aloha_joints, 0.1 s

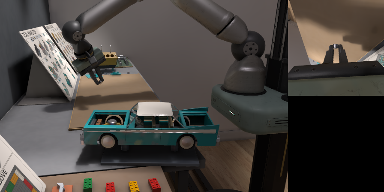R joints 20 49 27 79 -44 83 -95, 581 -137 75, -33 -41 -85, 83 29 -47, 12. Torso joints 457. Base. Camera 581 886 323, -17 -94 -30, -98 17 0
[0.357, 0.861, 0.469, 1.380, -0.771, 1.452, -1.661, 0.11, 0.457, 0.000, 0.000, 0.000]

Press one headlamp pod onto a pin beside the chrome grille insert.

[0.348, 0.896, 0.582, 1.320, -0.686, 1.508, -1.778, 0.00, 0.457, 0.000, 0.000, 0.000]
